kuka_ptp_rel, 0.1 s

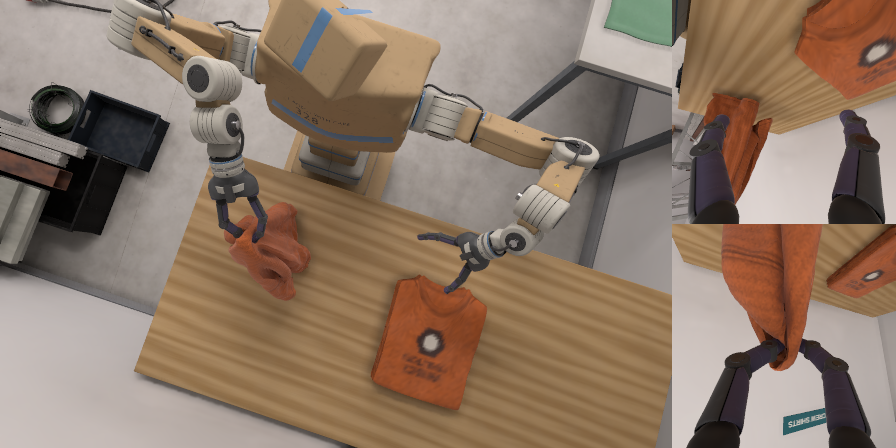R joints 157 17 -102 94 -61 17 68, 465 -54 449, 71 33 -62, -41 91 2, 2, tips 0 -5 146, 0 14 147. L joints 159 76 -119 110 -81 33 -2, 379 377 269, 39 -44 -81, 72 70 -3, 126, tips 0 75 146, 0 -74 147. Torso joints 411. Base. Camera 456 134 1216, -10 -3 -99, -32 95 0

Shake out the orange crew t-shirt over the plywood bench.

R: PTP_REL {A1 0.53, A2 0.69, A3 0.86, A4 -1.29, A5 0.57, A6 -1.56, A7 -1.55}
R: GRIP(0.0)
L: PTP_REL {A1 0.24, A2 1.61, A3 0.41, A4 0.86, A5 0.62, A6 0.61, A7 -0.71}
